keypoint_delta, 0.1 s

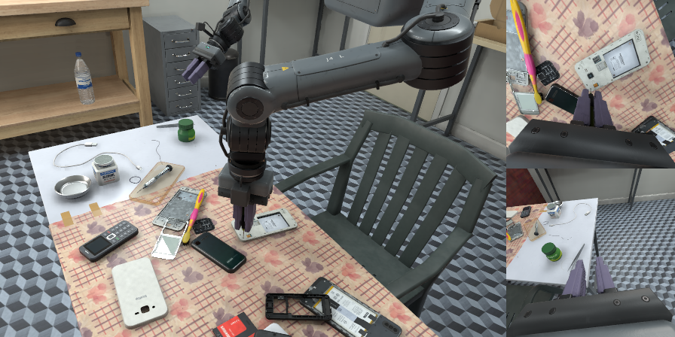R -177 459 1180, -58 58 -58, -71 0 71, 22. L 10 527 585, 0 100 0, 96 0 -27, 10. Base. Camera 579, 3 56 83, 100 -5 0

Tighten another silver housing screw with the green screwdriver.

R500500500500500500500500500 L500500500490500503510500497
